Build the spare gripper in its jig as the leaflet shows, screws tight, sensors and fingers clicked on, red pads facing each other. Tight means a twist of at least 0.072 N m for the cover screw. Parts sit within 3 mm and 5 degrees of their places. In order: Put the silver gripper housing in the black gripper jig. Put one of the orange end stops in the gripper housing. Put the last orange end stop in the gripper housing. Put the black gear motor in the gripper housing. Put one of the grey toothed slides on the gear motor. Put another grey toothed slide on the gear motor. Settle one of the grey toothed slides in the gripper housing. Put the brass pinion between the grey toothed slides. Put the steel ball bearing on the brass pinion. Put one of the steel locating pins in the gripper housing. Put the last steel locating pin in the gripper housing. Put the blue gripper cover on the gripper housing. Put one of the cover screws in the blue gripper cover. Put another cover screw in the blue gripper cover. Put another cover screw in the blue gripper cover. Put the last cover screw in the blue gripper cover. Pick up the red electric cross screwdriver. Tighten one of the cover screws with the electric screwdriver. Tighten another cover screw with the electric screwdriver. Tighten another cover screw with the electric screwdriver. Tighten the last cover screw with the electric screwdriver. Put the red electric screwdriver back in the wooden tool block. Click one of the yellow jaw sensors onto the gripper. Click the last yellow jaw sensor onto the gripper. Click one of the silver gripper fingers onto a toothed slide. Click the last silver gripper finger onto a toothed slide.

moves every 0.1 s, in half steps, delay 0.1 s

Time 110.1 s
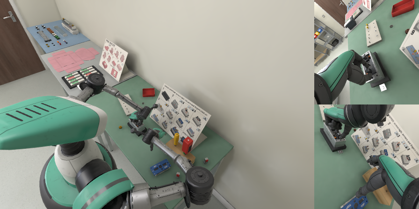C544 R491723404500600500537500593096t515488623i521606624m504606625r487607622l472604602e530653313 L461735452499600500568501426013t515474624i515435625m507455565r490460559l478459554e407649452

L500496500t500498500r500500503l501502504
L500482500i500501500m499499503r500500502l500500503
L500466500m499500502r500500502l500499503
L500456500m500500502r500500502l500500502e488474502
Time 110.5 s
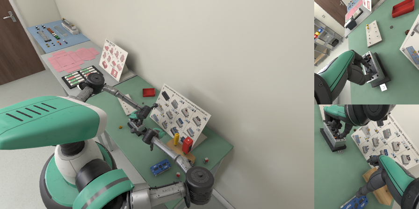C544 R491723404500600500537500593096t515488623i521606624m504606625r487607622l472604602e530653313 L462733452499600500568501426012t515472624i515434625m506456572r490460563l478461557e407648452

L500452498m500500502r500500502e488474502
L500458498m500500502r500500502e494476500
L500472500l501500501e496488500
L500482502
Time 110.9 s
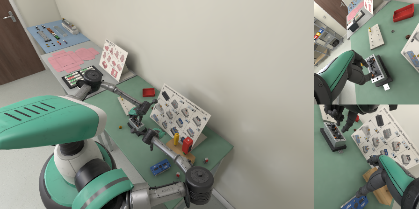C544 R491723404500600500537500593096t515488623i521606624m504606625r487607622l472604602e530652313 L461724451499600500568501426011t515472624i515435625m506457574r490460566l478461559e405643453

hold
hold
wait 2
Lt500504501i500494501
Lt500516502i499481502
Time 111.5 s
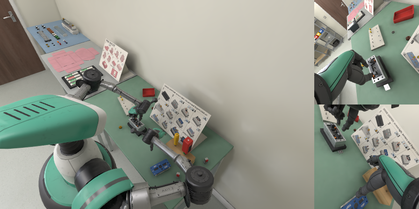C544 R491723404500600500537500593096t515488623i521606624m504606625r487607622l472604602e529652313 L461722452499600500568501426012t515472624i515434626m506457574r490460566l479461560e404642453

Lt500530501i500468500
Lt500534498i500467497
Lt500526497
hold
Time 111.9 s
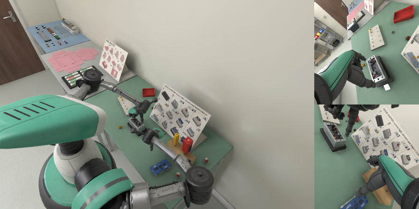C544 R491723404500600500537500593096t515488623i521606624m504606625r487607622l472604602e529652313 L461722452499600500568501426060t515504625i515399625m506457574r490460566l479461560e404642453

hold
hold
R490502510 L490500500500504500500t500493501i500503501
R482506522 L480500502500508500500t500488502i500508502
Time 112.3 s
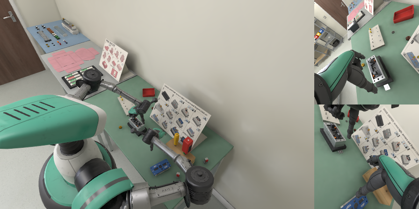C544 R491723405500600500537500593096t515488623i521606624m504606625r487607622l472604602e529652313 L461722452499600500567501426071t515512623i515395624m506457574r490460566l479461560e404642453

R474508528 L470500504500514498500t500485500i500511501
R474508530 L462500508500518498500t500487495i500513499
R476506526 L452500508500522500500t500489490i500511494
R484504518 L444500509500524500500t501488484i500511487
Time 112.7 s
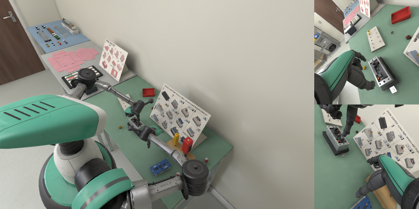C544 R486725411500600500537500593096t515488623i521606624m504606625r487607622l472604602e527654320 L454723453500600500559500419046t515494622i515410625m506457574r490460566l479461560e396642454

R492500508 L438502509500528500500t501491487i501511484
L434508509500532500500t501489491i501510488
L436518509500534500500t501490497i502510495e400520487
R498500500 L442530509500536500500t500497499i500500501e404534479
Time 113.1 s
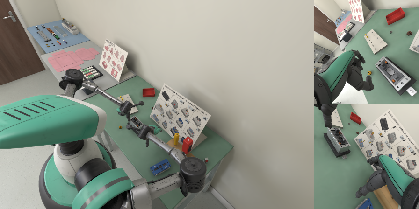C544 R484725412500600500537500593096t515488623i521606624m504606625r487607622l472604602e526655323 L439725455500600500536500407023t517479607i516426608m506457574r490460566l479461560e373644453

L450542506500536500500t500496499i500501499m500500499r500500499l500500499e412544473
L458548506500534500500t499503500i500503499m500499500r501500500l500500499e428532473
L464552506500530500500t500499500i501506499r500501500l500501500e444522475
L472552504502528500500r500500501l500500501e456518478
